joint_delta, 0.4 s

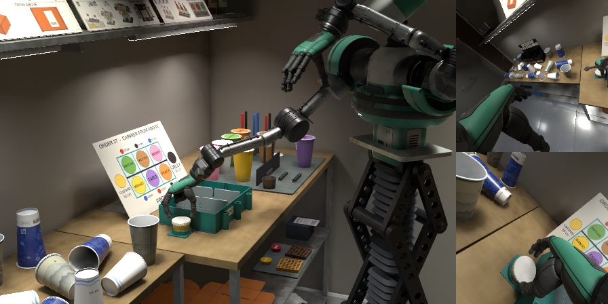R joints 42 9 -30 49 -5 -61 56, 635 -225 68, 0 -1 -100, 85 -52 0, 60, tips 14 9 124, 24 83 125, 7 84 125, -10 43 56, -22 42 51. L joints 113 60 -77 120 -96 94 -121, 412 179 530, 0 0 -100, -100 0 0, 96, tips 15 12 123, 21 -106 124, 4 -106 125, -13 -107 122, -28 -104 102. Torso joints 446. Base. Camera 1138 1480 754, -35 -90 -26, -93 37 -1

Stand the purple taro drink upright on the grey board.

R494523517609518408467512t501494500i500507500m500506500r500498509l501496506 B500500500
